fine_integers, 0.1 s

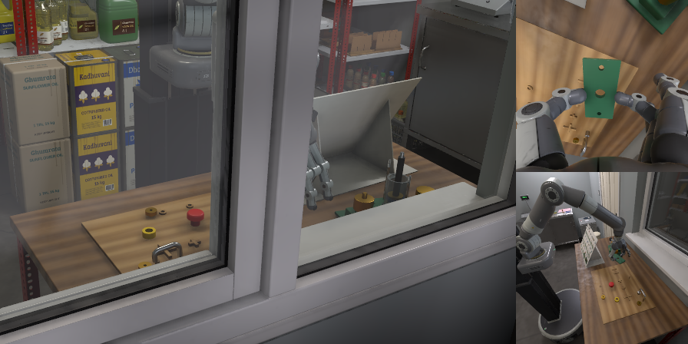R 667 -104 952, 0 0 -100, 95 32 0, 45, tips 0 -38 161, 30 95 176, 0 31 160, -30 94 176. Base. Camera 1800 -945 1641, -75 51 -43, 54 84 6
66661,-10362,95175,18338,25486,18,4528,0,-3797,16132,3034,9511,17583,0,3061,16021,-3034,9413,17632,0,0,0

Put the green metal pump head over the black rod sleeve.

67673,-6096,97330,16358,26863,-10,3051,0,-2383,15457,3034,9473,17599,0,963,15026,-3034,9424,17624,1,0,1
